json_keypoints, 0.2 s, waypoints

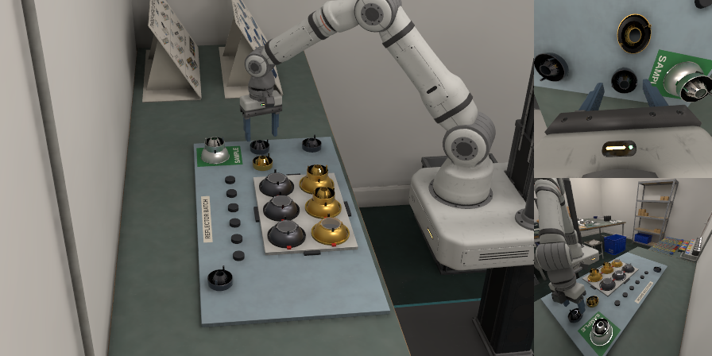R 555 -295 69, 0 1 -100, 97 24 0, 70. Base. Camera 772 1612 1166, -10 -83 -54, -99 12 0
{"arm": {"points": [555.7, -295.8, 189.2, 511.5, -306.0, 69.3, 599.1, -283.9, 69.2]}, "base": [0.0, 0.0, 0.000]}

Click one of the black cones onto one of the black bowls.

{"arm": {"points": [559.7, -300.8, 184.1, 515.7, -312.4, 64.3, 603.0, -289.2, 64.0]}, "base": [0.1, 0.0, 0.000]}
